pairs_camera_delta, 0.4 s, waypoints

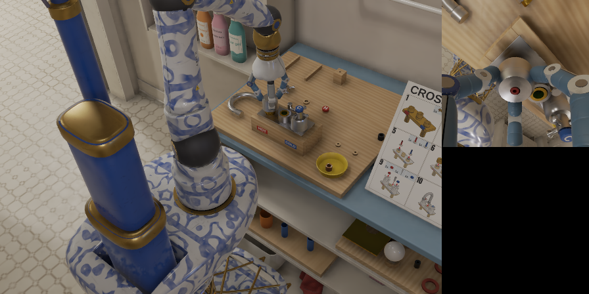R 138 -136 1435, 10 71 70, 89 25 -39, 39, tips 0 -28 146, 24 14 146, -24 13 146. Base. Camera 1799, -10 -71 -70

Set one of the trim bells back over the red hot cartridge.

position x=+2 y=+14 z=+15 grip=-15 thumb thumb_x=+0 thumb_y=+12 thumb_z=-4 index index_x=-16 index_y=-8 index_z=-7 middle middle_x=+15 middle_y=-10 middle_z=-7 | base forward=+0 left=+0 turn_left=+0.0
